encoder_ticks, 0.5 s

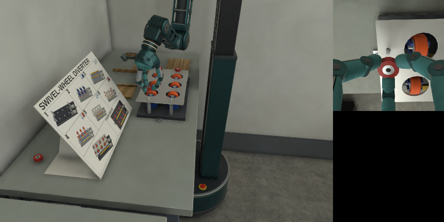R joints -74 6 119 -11 -87 -166, 205 352 141, 0 -1 -100, -55 -84 1, 22, tips 0 -19 152, 16 9 151, -17 10 152. Torso joints 811. Base. Camera 43 1271 632, 8 -83 -55, -100 -10 1
1211,2121,3401,1927,1059,154,22,0,-19,152,16,9,151,-17,10,152,811,0,0,2048

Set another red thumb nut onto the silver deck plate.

1214,2117,3400,1929,1067,156,7,-1,-10,147,6,4,146,-4,0,145,811,0,0,2048
